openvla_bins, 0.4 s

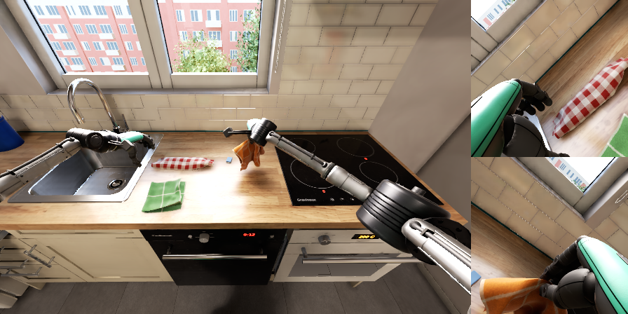R 64 -71 726, 0 47 88, 0 -88 47, 0, tips 13 39 125, 20 54 126, 3 53 127, -13 47 122, -27 49 109. L -346 -8 682, 6 61 79, -24 78 -58, 73, tips 15 -3 125, 21 -90 125, 4 -91 126, -13 -91 122, -28 -93 108. Base. Head 0 39. Camera 734, 0 -77 -63

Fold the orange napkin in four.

128 156 119 137 127 129 0 128 128 128 128 128 128 128 128 128 128 128 128 128 128 128 128 128 128 128 128 128 192 128 128 128 128 128 128 128 128 128 128 128 128 128 128 128 128 128 128 128 128
